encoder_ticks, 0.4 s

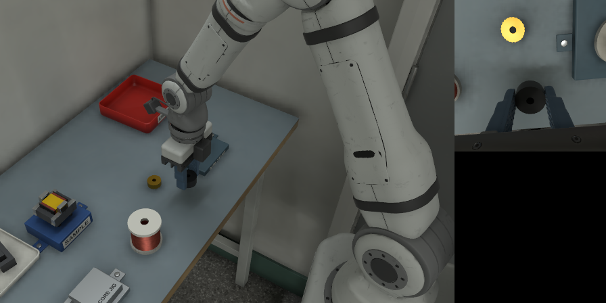R joints 23 28 123 0 30 -12, 459 -170 59, -1 0 -100, -19 -98 0, 35. Torso joints 484. Base. Camera 188 480 821, 20 -69 -70, -94 -33 5
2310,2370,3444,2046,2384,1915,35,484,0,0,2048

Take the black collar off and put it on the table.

2309,2421,3448,2047,2328,1915,27,484,0,0,2048
